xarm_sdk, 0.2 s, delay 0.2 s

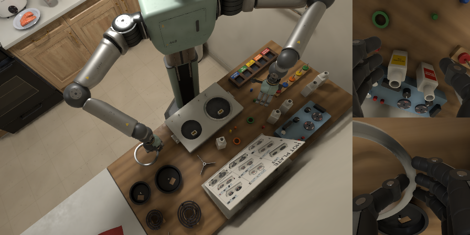R 461 -309 86, 1 0 -100, -36 93 -1, 6, tips 0 -11 144, 23 9 146, 0 12 146, -23 8 146. L 393 343 185, 0 0 -100, -75 66 0, 73, tips 0 46 145, 23 -45 147, 0 -45 147, -23 -45 147. Base. Camera 826 -131 1204, -41 -1 -91, 26 96 -13
right.set_servo_cartesian([461.4, -309.1, 86.3, -179.6, 0.4, -159.0])
right.set_gripper_position(37)
right.move_thumb(0.0, -11.3, 143.6)
right.move_index(23.0, 9.3, 145.9)
right.move_middle(0.0, 11.9, 145.9)
right.move_ring(-23.0, 7.5, 146.1)
left.set_servo_cartesian([393.2, 342.9, 185.1, 179.9, 0.1, -131.6])
left.set_gripper_position(495)
left.move_thumb(0.0, 46.4, 145.1)
left.move_index(23.0, -44.8, 146.5)
left.move_middle(0.0, -44.7, 146.5)
left.move_ring(-23.0, -44.8, 146.5)
base.move(0.0, 0.0, 0.0)

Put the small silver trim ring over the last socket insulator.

right.set_servo_cartesian([421.6, -218.7, 104.0, -180.4, 0.5, -142.9])
right.set_gripper_position(0)
right.move_thumb(0.0, 14.7, 128.6)
right.move_index(23.0, -4.9, 138.9)
right.move_middle(0.0, -4.1, 138.9)
right.move_ring(-23.0, -8.3, 138.2)
left.set_servo_cartesian([393.1, 343.4, 185.0, 179.9, 0.0, -131.6])
left.set_gripper_position(501)
left.move_thumb(0.0, 46.6, 144.6)
left.move_index(23.0, -44.9, 146.8)
left.move_middle(0.0, -45.1, 146.5)
left.move_ring(-23.0, -44.9, 146.8)
base.move(-0.2, 0.1, 0.0)
